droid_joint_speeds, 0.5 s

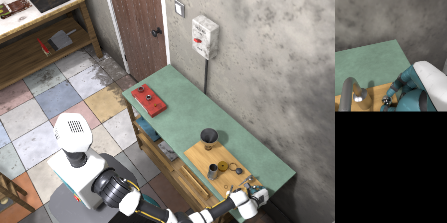R joints 22 48 62 69 -41 25, 554 -575 25, 45 50 -75, 74 -67 0, 6, tips 15 32 125, 16 63 125, 6 43 69, -10 40 62, -21 40 55. Torso joints 337. Base. Camera -98 -664 1496, 41 43 -81, 65 -75 -7

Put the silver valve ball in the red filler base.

[-0.09, 0.16, 0.28, -0.03, -0.09, 0.28, 1.00, 0.000, 0.000, 0.000, 0.000, 0.000, 0.000, 0.000, 0.000, -0.003, 0.000, 0.002, -0.002, 0.000, 0.000, 0.000, 0.000, 0.000, 0.000, 0.000]
